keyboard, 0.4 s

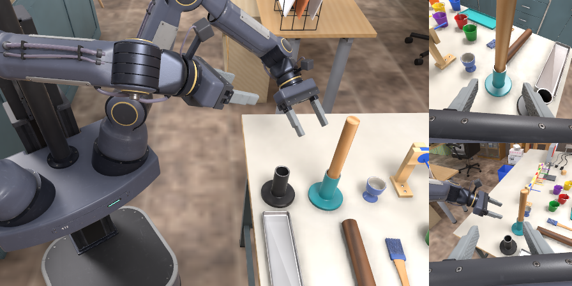R 48 407 562, 74 50 46, 53 0 -85, 69. L 261 637 706, 41 57 -71, -87 1 -50, 70. Camera 825, 0 70 71, 100 0 0

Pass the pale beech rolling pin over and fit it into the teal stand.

esc
